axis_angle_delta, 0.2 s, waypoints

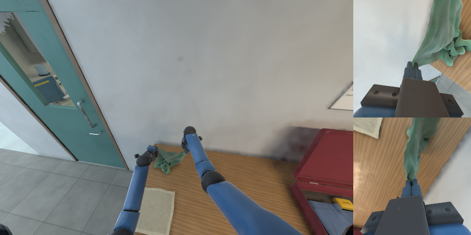R 666 -75 265, 8 4 -100, 90 43 8, 6. L 665 155 297, 82 -13 -56, -55 9 -83, 4. Base. Head 0 38. Camera 117 0 1019, 79 0 -62, 0 -100 0

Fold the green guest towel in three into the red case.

right position: 0.0 0.0 0.1; rotation: -0.09 0.76 -0.64 0.1; gripper: 0.6
left position: 0.0 0.0 0.1; rotation: 0.60 0.32 0.74 0.1; gripper: 0.2
base: 0.0 0.0 0.0
head: -0.1 0.0
